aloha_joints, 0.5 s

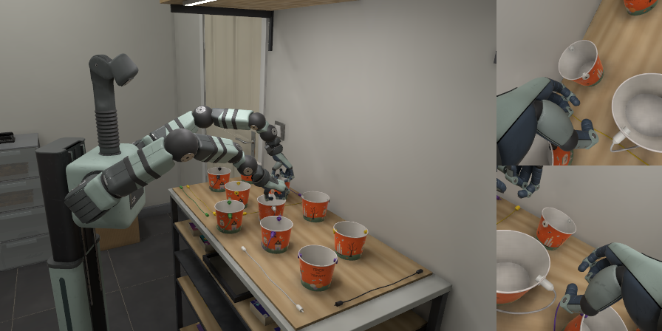R joints 125 -4 53 78 35 0 -4, 608 94 138, 9 26 -96, 98 14 13, 14, tips 14 21 90, 14 58 91, 6 36 62, -8 34 55. L joints 124 27 48 61 56 -30 -43, 629 259 148, -23 -17 -96, -97 -6 24, 16, tips 14 -20 90, 14 -59 91, 6 -37 62, -9 -34 55. Torso joints 704. Base. Camera 527 -1122 677, -2 95 -32, 100 3 2
[2.160, 0.474, 0.835, 1.058, 0.981, -0.521, -0.744, 0.19, 0.014, -0.020, 0.090, 0.014, -0.059, 0.091, 0.006, -0.037, 0.062, -0.009, -0.034, 0.055, 2.184, -0.063, 0.916, 1.356, 0.614, -0.008, -0.066, 0.17, 0.014, 0.021, 0.090, 0.014, 0.058, 0.091, 0.006, 0.036, 0.062, -0.008, 0.034, 0.055, 0.704, 0.000, 0.000, 0.000]

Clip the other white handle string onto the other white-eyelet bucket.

[1.979, 0.358, 0.831, 0.724, 0.660, -0.602, -0.866, 0.20, 0.014, -0.020, 0.090, 0.014, -0.059, 0.091, 0.006, -0.037, 0.062, -0.009, -0.034, 0.055, 2.185, -0.063, 0.917, 1.359, 0.614, -0.007, -0.064, 0.17, 0.014, 0.020, 0.090, 0.014, 0.058, 0.091, 0.006, 0.036, 0.062, -0.008, 0.034, 0.055, 0.704, 0.000, 0.000, 0.000]
